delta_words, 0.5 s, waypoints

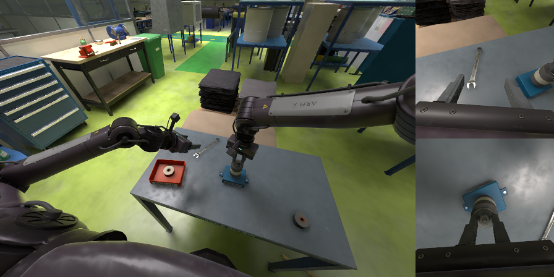R 133 500 350, 0 100 0, -82 0 57, 25. L -72 450 420, 50 66 57, 75 0 -66, 72. Base. Camera 647, 0 72 70, 100 0 0

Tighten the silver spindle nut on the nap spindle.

R up 1 ccw 61 L right 0 B500500500
